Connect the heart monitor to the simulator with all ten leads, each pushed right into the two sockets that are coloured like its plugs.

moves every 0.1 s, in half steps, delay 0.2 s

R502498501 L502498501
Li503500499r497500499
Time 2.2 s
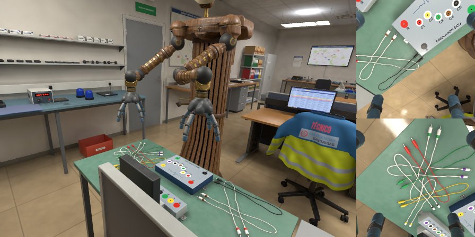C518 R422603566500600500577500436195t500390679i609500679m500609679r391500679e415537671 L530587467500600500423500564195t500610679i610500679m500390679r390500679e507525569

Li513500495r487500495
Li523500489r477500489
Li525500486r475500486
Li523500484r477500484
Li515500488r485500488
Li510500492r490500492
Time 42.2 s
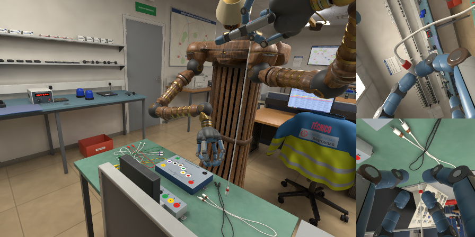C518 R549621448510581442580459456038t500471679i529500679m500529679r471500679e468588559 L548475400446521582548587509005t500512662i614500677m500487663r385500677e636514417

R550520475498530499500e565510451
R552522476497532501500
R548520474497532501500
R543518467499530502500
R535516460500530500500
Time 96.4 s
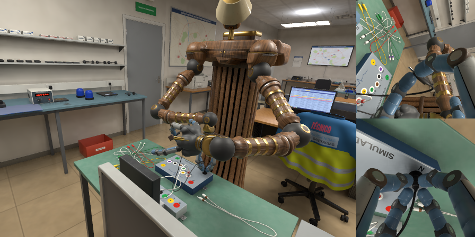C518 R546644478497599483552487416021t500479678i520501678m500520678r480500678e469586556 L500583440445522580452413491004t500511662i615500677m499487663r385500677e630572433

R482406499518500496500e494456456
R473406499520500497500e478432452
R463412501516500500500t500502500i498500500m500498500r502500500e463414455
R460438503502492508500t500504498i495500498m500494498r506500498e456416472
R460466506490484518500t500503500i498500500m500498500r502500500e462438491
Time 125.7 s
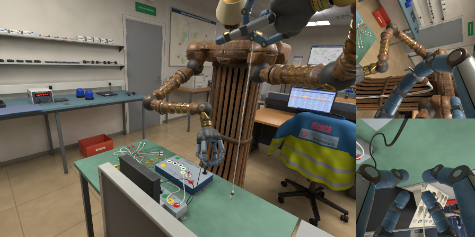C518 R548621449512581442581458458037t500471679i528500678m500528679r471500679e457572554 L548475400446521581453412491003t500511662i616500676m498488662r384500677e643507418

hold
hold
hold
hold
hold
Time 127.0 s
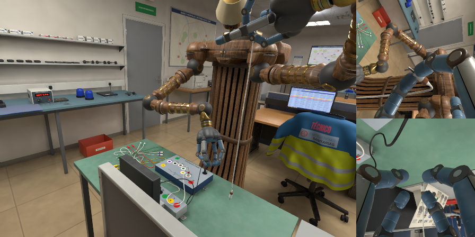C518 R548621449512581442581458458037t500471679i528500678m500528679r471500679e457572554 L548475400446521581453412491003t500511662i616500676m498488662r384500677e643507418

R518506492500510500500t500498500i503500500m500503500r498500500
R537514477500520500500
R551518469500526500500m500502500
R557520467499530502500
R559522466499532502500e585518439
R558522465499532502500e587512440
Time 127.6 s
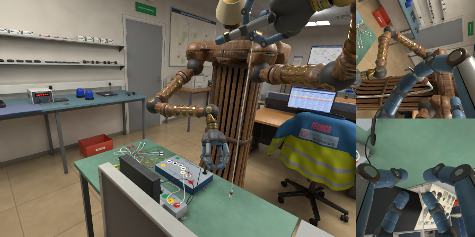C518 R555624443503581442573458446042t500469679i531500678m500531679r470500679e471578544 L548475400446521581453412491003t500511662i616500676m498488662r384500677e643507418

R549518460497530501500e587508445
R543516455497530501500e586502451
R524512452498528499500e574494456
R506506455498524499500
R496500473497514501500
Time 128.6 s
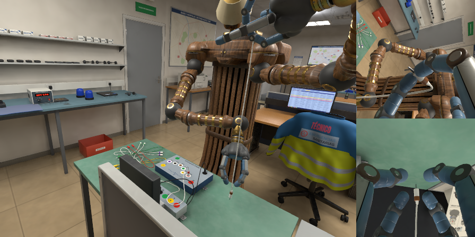C518 R567630426481581444549459423042t500469679i531500678m500531679r470500679e497578527 L548475400446521581453412491003t500511662i616500676m498488662r384500677e643507418

hold
hold
hold
hold
hold
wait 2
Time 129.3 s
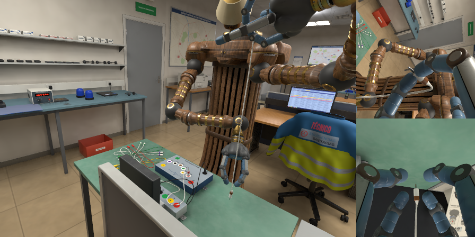C518 R568630426481581445549459423042t500469679i531500678m500531679r470500679e497578527 L548475400446521581453412491003t500511662i616500676m498488662r384500677e643507418

R495498477
R489498453499500502500
R484498441
R482498440499500502500t500503500i498500500m500497500r503500500
R482496449499500502500t500505500i496500500m500495500r505500500
R487496466t500505500r505500500e512478482
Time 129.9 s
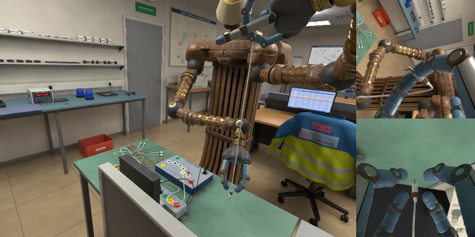C518 R564631414480581445549460423041t500469679i531500678m500530679r470500679e501574523 L548475400446521581453412491003t500511662i616500676m498488662r384500677e643507418

R493496483t500505500i496500500m500495500r505500500
Rt500505500i496500500m500495500r505500500
Rt500505500i496500500m500495500r505500500
Rt500505500i496500500m500495500r506500500
Rt500505500i495500500m500495500r506500500
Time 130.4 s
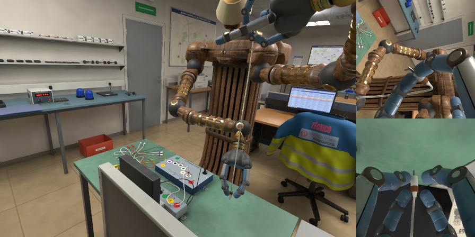C518 R563630409479581445549460423026t500478679i525500679m500523679r477500679e502571521 L548475400446521581453412491003t500511662i616500676m498488662r384500677e643507418

Rt500505500i495500500m500495500r506500500
Rt500505500i495500500m500494500r506500500
Rt500505500i495500500m500494500r506500500
Rt500505500i495500500m500494500r506500500
Rt500502500i495500500m500499499r507500499
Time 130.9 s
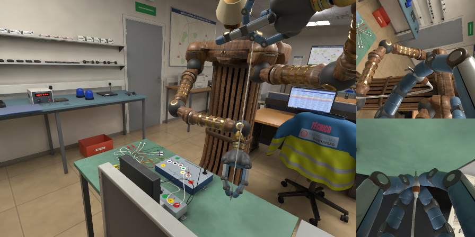C518 R563631409479581444549459423012t500485679i519500679m500516680r485500680e502571521 L548475400446521581453412491003t500511662i616500676m498488662r384500677e643507418

Rt500500499i495500500r501500499
Rt500507496i493500496m500490495r510500495
Rt500516491i480500487m500476487r522500486
Rt500523486i470500478m500466478r533500477
Rt500518489i475500483m499473483r527500482
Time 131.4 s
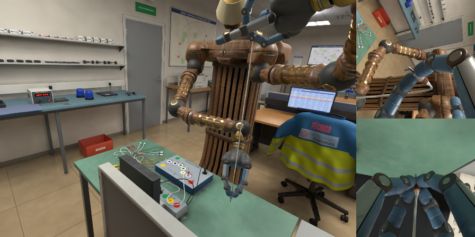C518 R563631409479581444549459423007t500487679i515500679m501514679r488500680e502571521 L548475400446521581453412491003t500511662i616500676m498488662r384500677e643507418

hold
hold
hold
hold
hold
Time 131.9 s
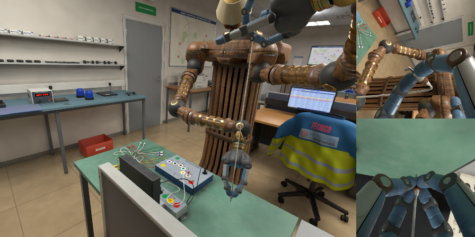C518 R563631409479581444549459423006t500488679i515500678m501513679r489500679e502571521 L548475400446521581453412491003t500511662i616500676m498488662r384500677e643507418

hold
hold
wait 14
R484494530503500499500 L483534518
R465490561506498497500 L467572532
R451488578509498496500t500519488i473500481m498472482r527501481e435520540 L457588538e508566502
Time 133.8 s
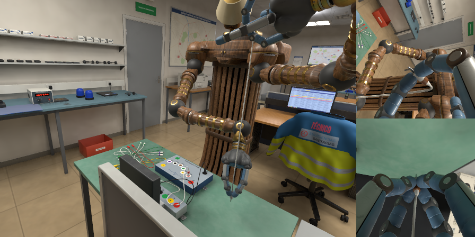C518 R562630411479581445549460423006t500488679i515500678m501513679r489500679e500572522 L547478401446521581453412491003t500511662i616500676m498488662r384500677e643509418

R446488587511498497500t500521486i470500478m498469479r530501478e433516543 L456590540
R446488591514498496500t500523485i467500476m498466476r534501475e435516549 L461590538
R447488594515498497500t500524483i466500474m499465474r535501473e440516552 L462590536
R445488593515498497500t500524484e443516555 L460590535
R445488593514498496500e444514556 L459590537
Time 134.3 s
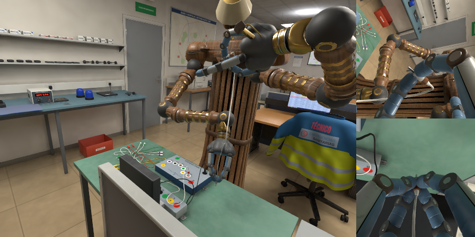C518 R548627434484587453550465420005t500488678i514500678m500513679r489500679e481578536 L536503411446521582453412491003t500511662i616500676m498488662r384500677e645526419

R445488593514498496500e446512557 L459592537
R445488593515498497500e450510559 L459590537
R445490593515498497500e453510561 L459588537
R446488591515498497500e454508564 L459588537
R445490593515498497500e458506566 L459590537498498499500
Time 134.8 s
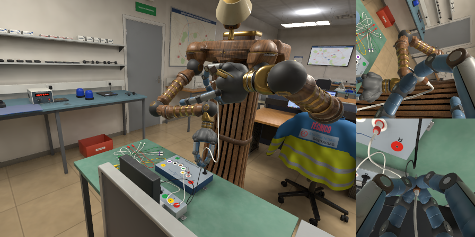C518 R533624459489592462551472418005t500488678i514500678m500513679r489500679e466582554 L524528420446520582453412491003t500511662i616500676m498488662r384500677e643543422

R445490593514498496500e458504568 L460590535
R445492593514498496500e459502571 L462588536
R443496592515498497500 L459588537
R448516588514498499500 L459590537
R455540578513498498500 L459590537
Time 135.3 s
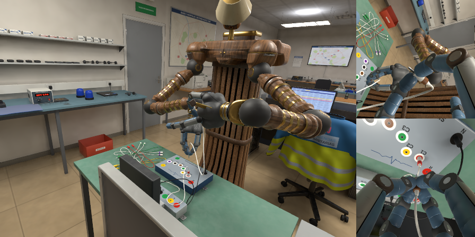C518 R518623484493596472552480417005t500488678i514500678m500513679r489500679e454584576 L513553429445521581453412491003t500511662i616500676m498488662r384500677e639557426

R469566556 L460588535e471540516
R482580533 L460588535e469536515
R491572516 L464584533e469534515
R497554505 L469570528
R501528503 L482540517
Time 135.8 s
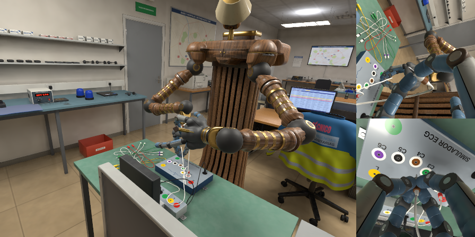C518 R511639496495597478552484416005t500488678i514500678m500513679r489500679e452589593 L502577438446520581453412491003t500511662i616500676m498488662r384500677e632569432

L494512511
R500498504t500521486i469499477m498468478r532500477
Rt500517490i475499483m498475484r525500483 L501496503
hold
hold
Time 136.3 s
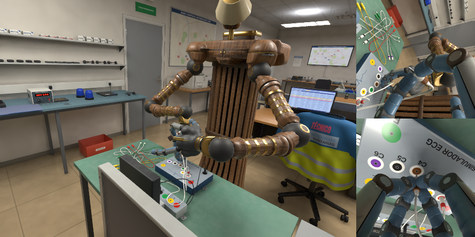C518 R511643496494597478552484416005t500488678i514500678m500513679r489500679e453590595 L500583440445521581453412491003t500511662i616500676m498488662r384500677e630572433

hold
hold
R502504501502500501500
R504508502
R504510502502502501500
R501508503
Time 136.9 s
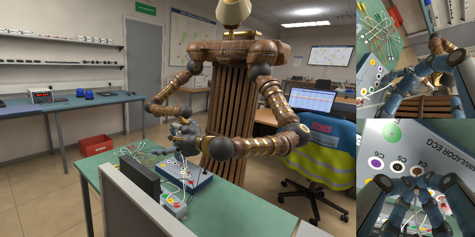C518 R511644496494598479552485416006t500488679i514500678m500513679r489500679e453590594 L499583440445521581453412491003t500511662i616500676m498488662r384500677e630572433

R499508502500500500500
R499508502
R499510502
R501514503t501518489i473499481m498473483r527501482
R501516503t501521487i470499478m498470480r530501478
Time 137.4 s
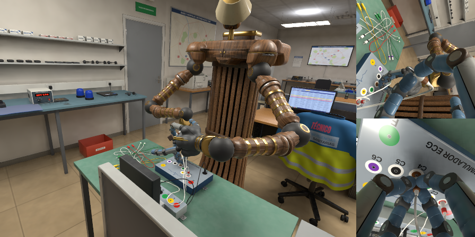C518 R511646496494598479552486416006t500488679i514500678m500513679r489500679e454590594 L499583440445521581453412491003t500511662i616500676m498488662r384500677e630571433

R499518502t501523485i467499475m498467477r533501475
R499520502t501524484i466499474m498465475r535501473
R501522503
R501516503t500524483i468500476m500464473r535500473
hold
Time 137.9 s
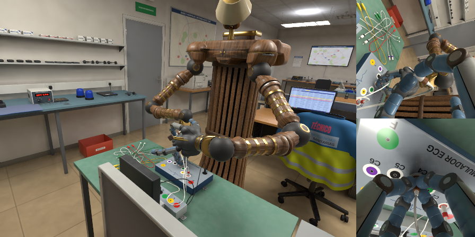C518 R511649496494598479552485416005t500489678i514500678m500513679r489500679e455591595 L499583440445521581453412491003t500511662i616500676m498488662r384500677e630571433

hold
R501514503t500512493i482500489m500480488r519500488
R501512503t500500501i499500500m500499500r500500501
R502510501t500499500i501500500m500501500r499500500
R502508501t500498500i501500500m500501500r499500500
R500502500t500498499i502500499m500501499r499500499
R501494503t500498499i502500499m500502499r498500499
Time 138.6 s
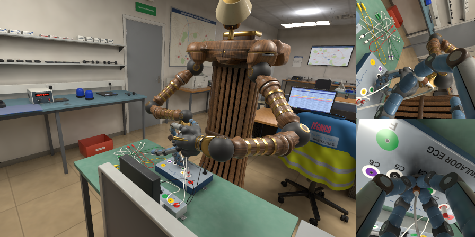C518 R511650496494598479552486416009t500486679i516501678m500515680r487500680e455591595 L499583440445521581453412491003t500511662i616500676m498488662r384500677e630572433

R499480502t500491499i509500500m500508499r489500499
R497462501t500496500i504500501m500503500r495500500e489486487
R496442498504500497500t500493500i508500501m500507500r491500500e487480474
R495426497511500497500t500491501i510500501m500509501r490500501
R492412493516500495500t500489500i511499500m500511500r488500500
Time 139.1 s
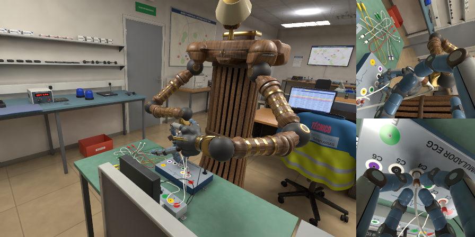C518 R511642496494598480552486415021t500479678i523501678m500521679r480500679e453589592 L499583440445521581453412491003t500511662i616500676m498488662r384500677e630572433

R486406488522500494500i507499500
R478406481522500494500t500496500
R474412477518498496500t500502500i497500500m500499500r501500500e481442430
R476438482505492507500t500503499i497500498m500495498r505500498e468434453
R481466492490484518500t500508496i488500495m500487494r514500494e469446481
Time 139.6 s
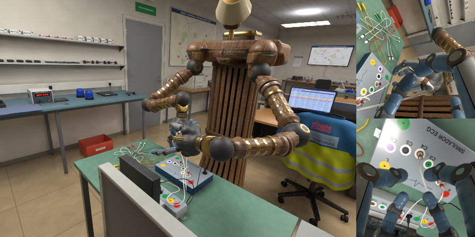C518 R506618492499600497552498414042t500469678i532500678m500531679r469500679e449578575 L499583440445521581453412491003t500511662i616500676m498488662r384500677e630572433

R486480497481480522500t500499500i501500500m499500500r501500500e476462498
R485480499480480524500t500504499i494500498m500494498r506500498 L498502508
R486480497480480524500t500508497i489500495m500490495r510500495 L481522522
R486482497481482522500t500498502i503500502m500504502r496500502 L461544538
R484482496481482522500t500498501i501500501m500501501r499500501 L448554554
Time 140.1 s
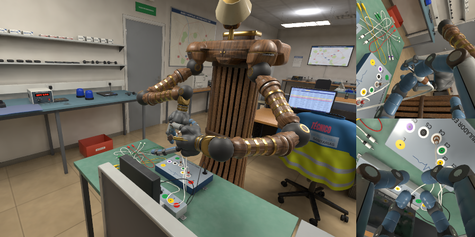C518 R501611489481597482566498425026t500476676i523500675m500521675r479500675e443567573 L498585442445521581453412491003t500511662i616500676m498488662r384500677e629573434

R482482495480480524500t500493503i509500505m500511505r489500505 L440554561e454524514
R483482498480480524500 L442542562e456516510
R485482499480480524500t500498501m500505502r495500502 L447526556
R486484497480480524500 L469512536
R486484497480482524500
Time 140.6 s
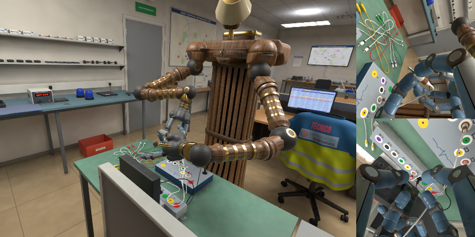C518 R496606487467586460579502438037t500472678i528500678m500528678r472500678e437559576 L483597456446521581453412491003t500511662i616500676m498488662r384500677e618579437

R486482497481482522500 L502498501
R487482495481480522500
R483482493480480524500
R484482496479480523500
R485482494480480521500e481460522
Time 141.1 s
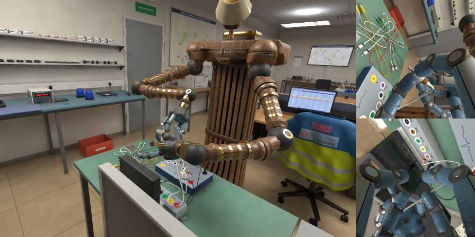C518 R492601484459568440587510453038t500471679i528500678m500529679r471500679e432550580 L481598457445521581453412491003t500511662i616500676m498488662r384500677e618579438

R485484494481480522500
R488484493480480524500
R489482492480480524500
R491482488480482524500
R493484487481482522500
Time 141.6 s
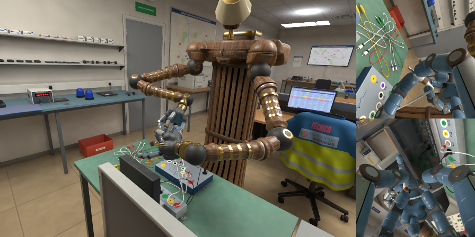C518 R488596481460547421592523467038t500471679i528500678m500529679r471500679e428541586 L481598457445521581453412491003t500511662i616500676m498488662r384500677e618579438

R498488487482482520500
R504492488483484518500
R506496494490490510500
hold
R502498501
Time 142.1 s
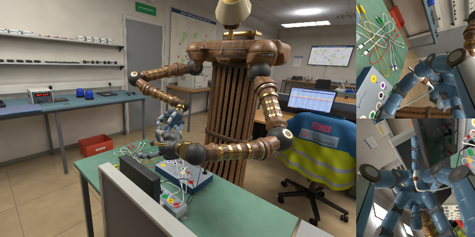C518 R487593477466528410591534476038t500471679i528500678m500529679r471500679e426538587 L481598457445521581453412491003t500511662i616500676m498488662r384500677e618579438

hold
hold
hold
L502498501
R504498502 L503498499
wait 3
R508496489497498501500
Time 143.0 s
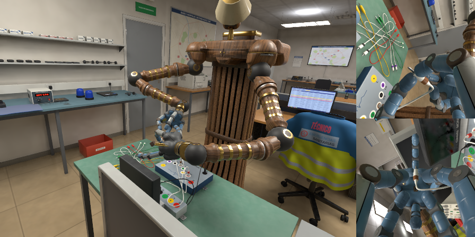C518 R488592476466528410591534476038t500471679i528500678m500529679r471500679e426538587 L482598457445521581453412491003t500511662i616500676m498488662r384500677e618579438

R519494474497496501500e506498472
R526492464496494500500e507498465
R525494459496492500500
R504502459497494501500
R483510464497496501500
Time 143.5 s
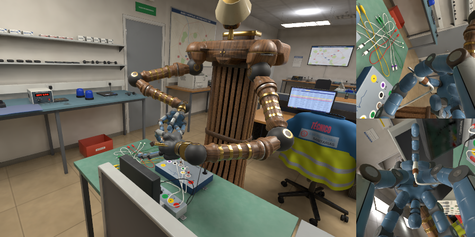C518 R492591469470525408592533479038t500471679i528500678m500529679r471500679e428538580 L482598457445521581453412491003t500511662i616500676m498488662r384500677e618579438

R471516473
R471516482t500502500i498500500m500498500r503500500
R477512488t500504500i496500500m500496500r505500500
R486508492t500504500e497492501
R492504498t500504500i496500500m500495500r505500500e499492497
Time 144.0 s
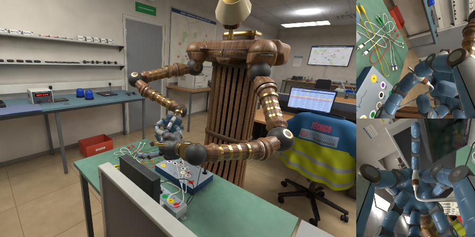C518 R487595461471524407592533480035t500473679i527500679m500527679r473500679e428538581 L481598457445521581453412491003t500511662i616500676m498488662r384500677e618579438

Rt500504500i496500500m500495500r505500500
Rt500504500i496500500r505500500
Rt500504500i495500500m500495500r505500500
Rt500504500i495500500m500495500r505500500
Rt500504500i495500500m500495500r505500500
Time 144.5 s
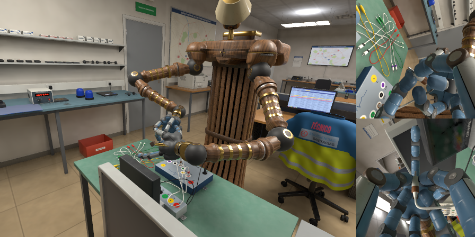C518 R485596460471524407592533480022t500479679i521500679m500521679r480500679e428537580 L482598457445521581453412491003t500511662i616500676m498488662r384500677e618579438

Rt500504500i494500500m500495500r506500500
Rt500504500i493500499m500495500r501500499
Rt500505500i492501499m500497500
Rt500505500i491501498m500500499
Rt500506500i490501498m500500499
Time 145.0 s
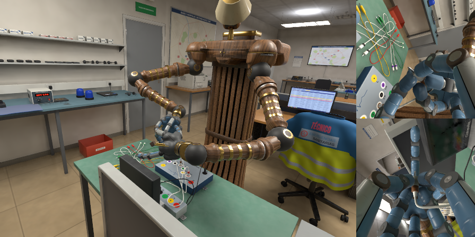C518 R485596460471525407592533480012t500484679i519499681m500516680r482500680e428537580 L482598457445521581453412491003t500511662i616500676m499488662r384500677e618579438

Rt500507499i489500497
Rt500502499i489500497
Rt500511493i481501488m500484491r516499491
Rt500519487i469501478m500471482r529500482 Lt500489491m502518486r501500500
Rt500527481i459501467m500463473r538500473 Lt500496497m501507496r501500500
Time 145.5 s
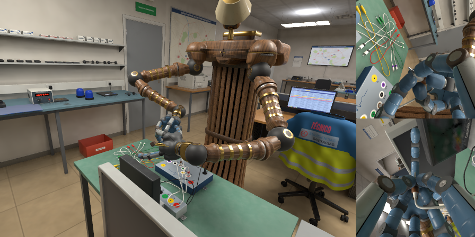C518 R485596461471525408592533480010t500488680i515499682m500517679r481500680e428537580 L482598456445521581453412491003t500511662i616500676m499488662r384500677e618579437

Rt500525483i461502470m500464474 L499500506t500501500m499500500r499500500
Ri465503473r535500475 Lt500501500m499499500r499500500
Lt500501500m499498500
Rm497466475 Lt500502499m499497500
Lt500506500i507500497m500494501r493500497
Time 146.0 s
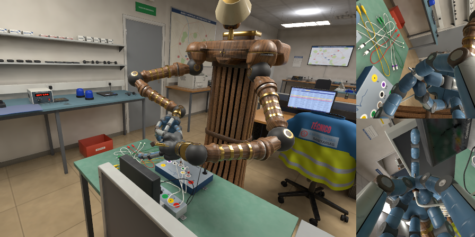C518 R485596460471525408592533480005t500490678i510498678m503514678r485499678e428537580 L482598456445521581453412491006t500513662i616500676m499487662r383500677e618579437

Rr533501476 Lt500510500i518500490m500490501r483500490
Rm497465475 Lt500511501i518500490m501489502r480500487
Li516500490m501489503r480500487
Lt500501501i512500492r487500490
Rt500519488i471501480m497472481r526500483 Lt500498500i510500493m500500501r491500493
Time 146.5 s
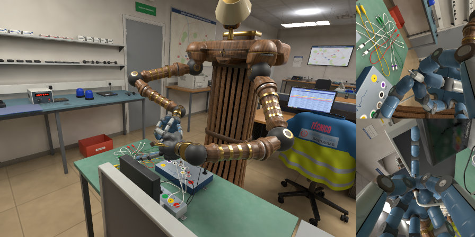C518 R485596460471524407592533480005t500490678i510499679m503515678r485500678e428537580 L482598457445521581453412491028t500524662i633500667m500477662r364500665e618579438

Rt500517490i474501483m497474484r524500485 L502498501t500497500i509500493m500503500r495500496
Lt500498500m500504500
Rt500517489r524501485 L502498501
Ri473501482m497474483 L505496496
L510494490
